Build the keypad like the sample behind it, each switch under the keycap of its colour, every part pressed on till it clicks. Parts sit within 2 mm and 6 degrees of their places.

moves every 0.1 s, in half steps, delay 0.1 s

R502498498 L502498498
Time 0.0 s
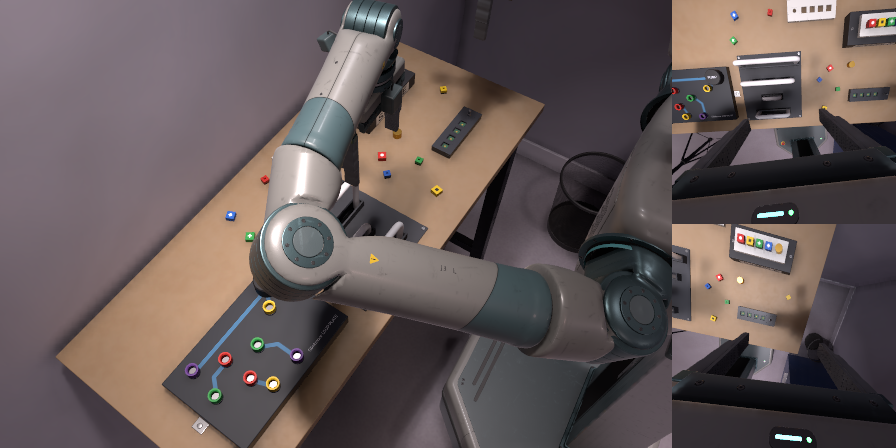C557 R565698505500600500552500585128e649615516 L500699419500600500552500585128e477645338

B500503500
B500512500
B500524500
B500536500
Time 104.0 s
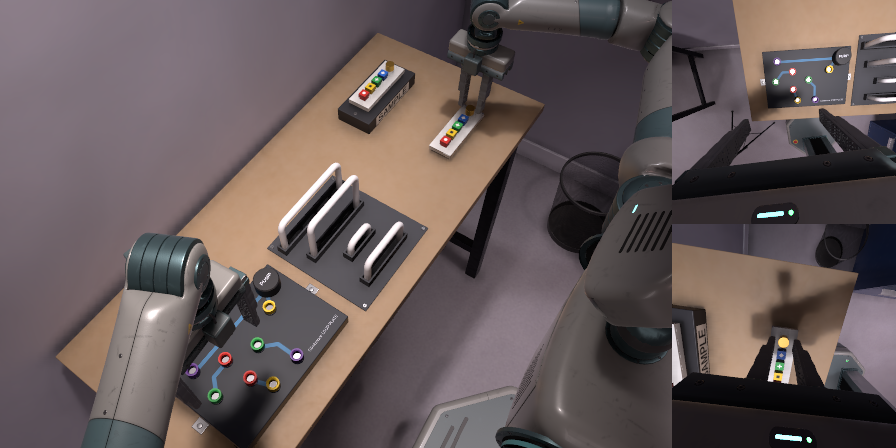C557 R559750493500600500580500440033e641685470 L444698327500600500552500585128e438652245

hold
R500498498
R500502498
R500510498
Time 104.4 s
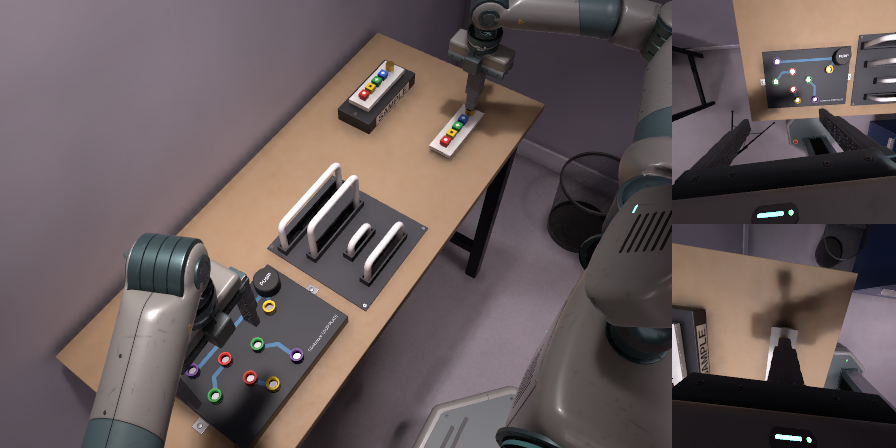C557 R559750493500600500580500440000e641685470 L444698327500600500552500585128e438652245

R500512498
hold
hold
hold
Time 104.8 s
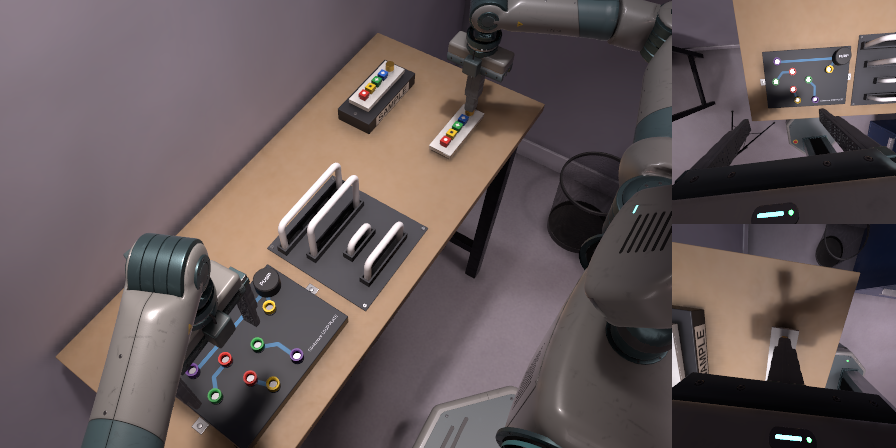C557 R559751493500600500580500440000e641685470 L444698327500600500552500585128e438652245

hold
R502510498
R502518498
R502524498
R502530498
R502530498
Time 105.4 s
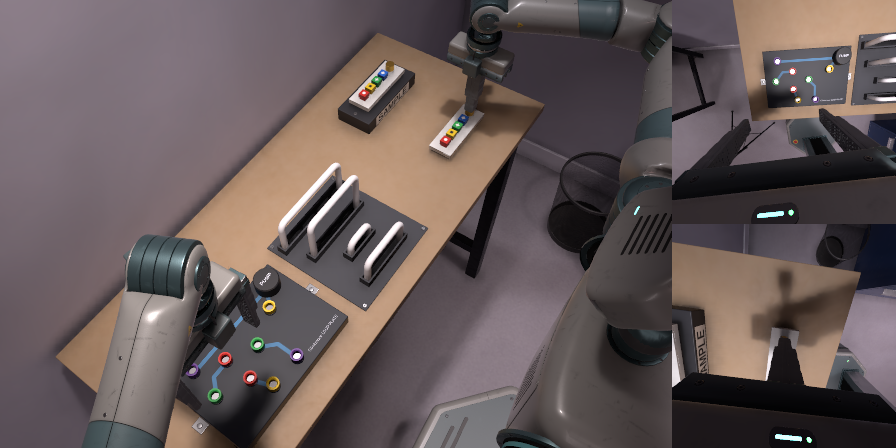C557 R559751493500600501580501440000e641686470 L444698326500600500552500585128e438652245

R502528498
R502516498
R502504498
R502502498
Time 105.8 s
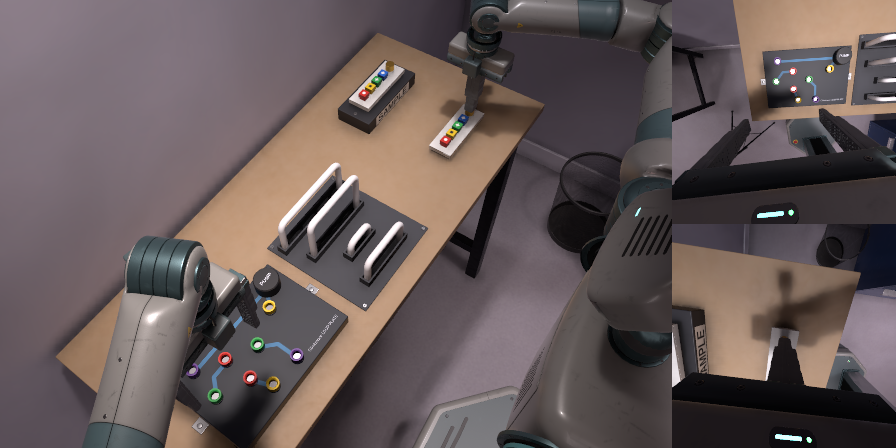C557 R559751493500600501580500440000e641686470 L444699326500600500552500585128e438652245

R502500498
hold
hold
hold
R503468497500500500540
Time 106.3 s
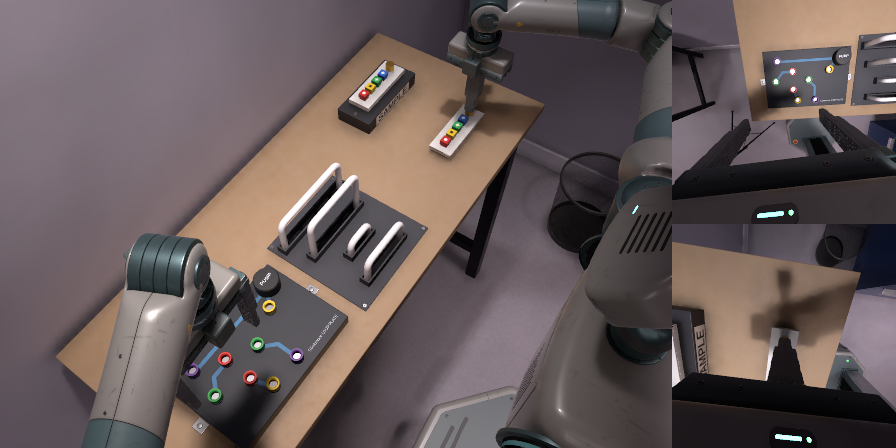C557 R559751493500600500580500440000e641686470 L444698327500600500552500585128e438652245

R506432499500500500540
R517394502500500500540
R534374505500500500516
R557380510
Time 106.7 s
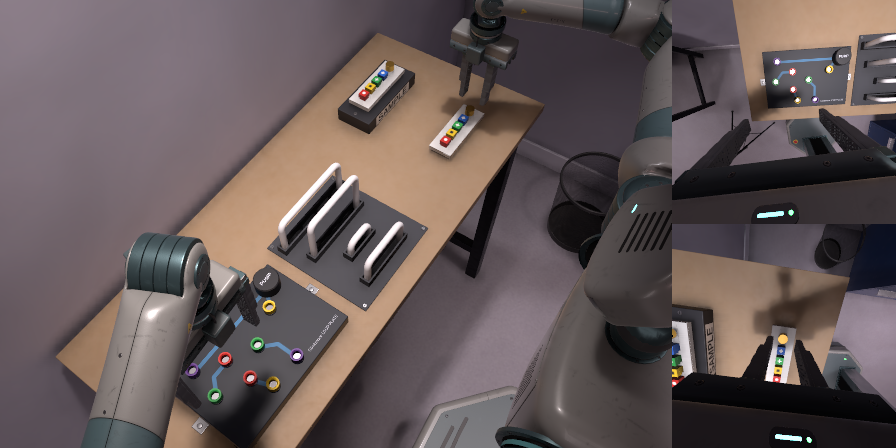C557 R560741494500600500580500440047e641685470 L444698327500600500552500585128e438652245

R577400514
R582432517
R573460515
R549482508
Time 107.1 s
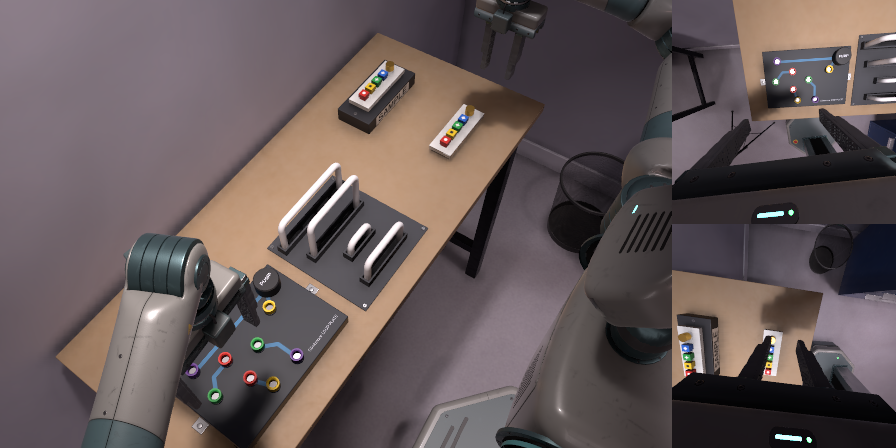C557 R572726496500600500580500440046e647683467 L444698327500600500552500585128e438652245

R525492503
hold
hold
hold
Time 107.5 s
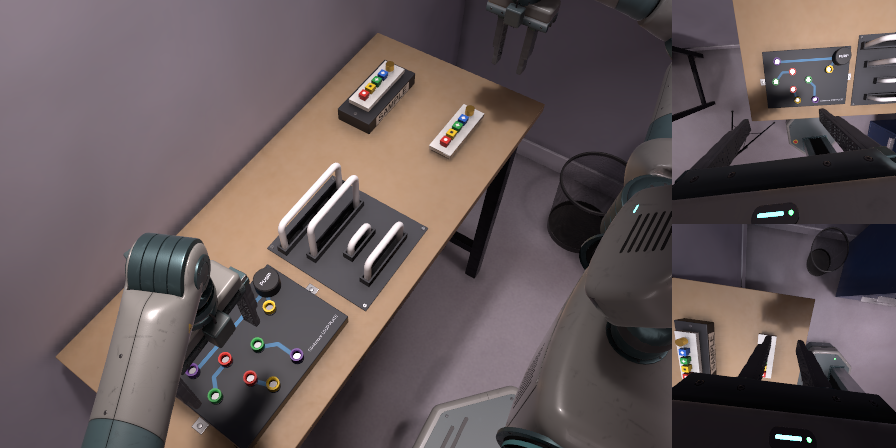C557 R576724497500600500580500440046e651682465 L444698327500600500552500585128e438652245

hold
hold
hold
hold
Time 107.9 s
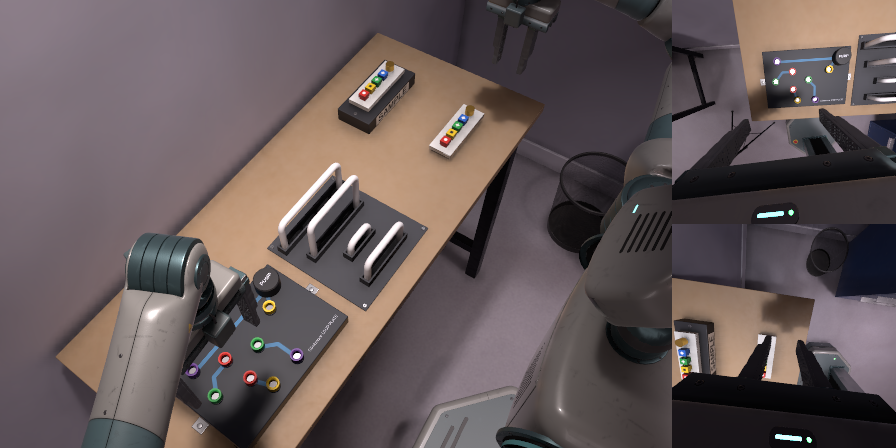C557 R576724497500600500580500440046e651682465 L444698327500600500552500585128e438652245

hold
hold
hold
hold
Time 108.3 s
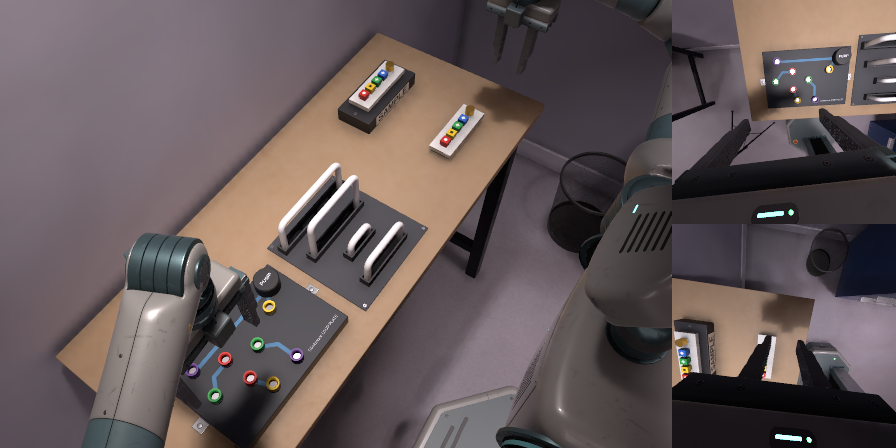C557 R576724497500600500580500440046e651682465 L444698327500600500552500585128e438652245

done
